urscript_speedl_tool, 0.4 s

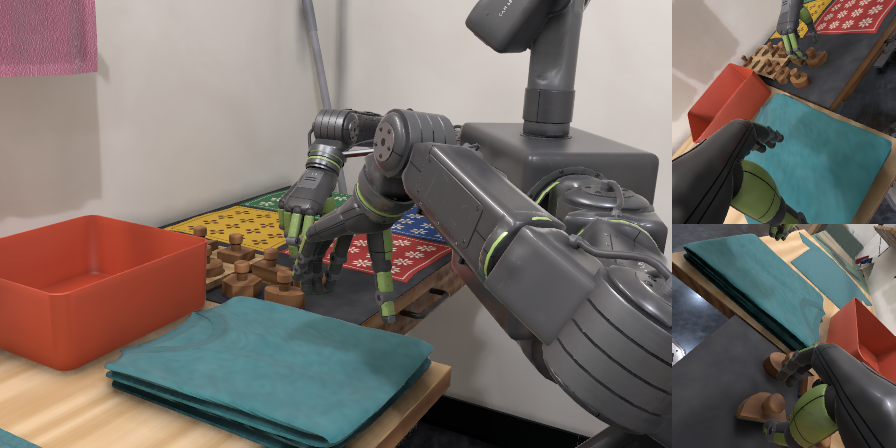R -29 372 1141, 0 100 -1, -46 0 -89, 47, tips 15 16 125, 23 78 125, 7 78 125, -10 40 66, -21 39 60. L 29 309 785, 0 100 0, 60 0 -80, 96, tips 15 12 123, 21 -106 124, 4 -106 125, -13 -107 122, -28 -104 102. Base. Camera 1201, 1 27 96, 100 -2 0

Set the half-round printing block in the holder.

speedl(in_tool([-0.002, 0.000, 0.031, 0.00, 0.00, 0.00]), a=5) # right
rq_move(130) # right
set_thumb([0.000, 0.000, 0.000]) # right
set_index([0.000, 0.000, 0.000]) # right
set_middle([0.000, 0.000, 0.000]) # right
set_ring([0.000, 0.000, 0.000]) # right
set_little([0.000, 0.000, 0.000]) # right
speedl(in_tool([0.000, 0.000, 0.000, 0.00, 0.00, 0.00]), a=5) # left
rq_move(0) # left
set_thumb([0.000, 0.000, 0.000]) # left
set_index([0.000, 0.000, 0.000]) # left
set_middle([0.000, 0.000, 0.000]) # left
set_ring([0.000, 0.000, 0.000]) # left
set_little([0.000, 0.000, 0.000]) # left
set_base([0.000, 0.000, 0.000])
